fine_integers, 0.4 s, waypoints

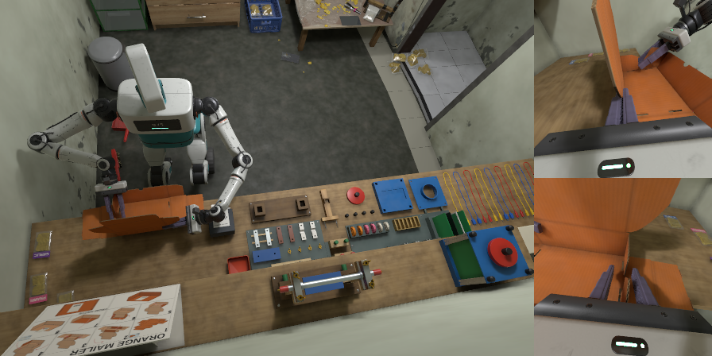R 516 -218 796, 82 6 -57, 8 -100 0, 42. L 584 8 824, 6 -94 -34, -100 -7 2, 3. Base. Camera 969 289 2326, -37 13 -92, 10 99 10
51645,-21808,79643,-27530,-1067,-14340,4155,58412,827,82424,15271,-13953,10517,250,0,0,0

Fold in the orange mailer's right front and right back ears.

55466,-21801,79243,-27568,-1054,-14292,2609,58403,1123,82019,15303,-14056,10515,0,13,7,1
